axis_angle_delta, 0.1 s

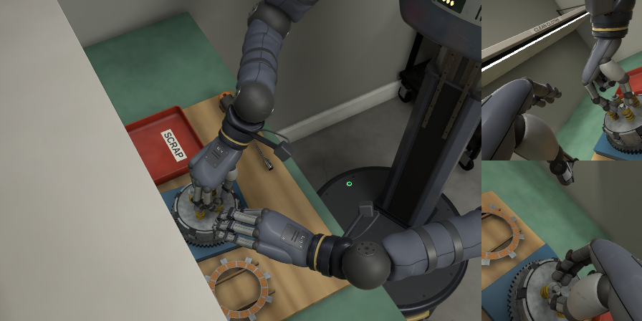R 557 -211 115, 0 1 -100, 98 -19 0, 17, tips 15 31 125, 24 62 125, 7 62 125, -10 40 65, -22 40 58. L 610 -92 185, 15 -60 -78, -19 76 -62, 96, tips 15 12 123, 21 -106 124, 4 -106 125, -13 -107 122, -28 -104 102. Base. Camera 999 203 1117, -44 -36 -82, -63 78 0

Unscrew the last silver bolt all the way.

right position: 0.1 0.0 -0.1; rotation: -0.01 0.02 -1.00 30.6; gripper: 1.6; thumb: 0.0 0.1 0.0; index: 0.0 0.0 0.0; middle: 0.0 0.0 0.0; ring: 0.0 0.0 0.1; little: 0.0 0.0 0.0
left position: 0.0 0.1 -0.1
base: 0.0 0.0 0.0
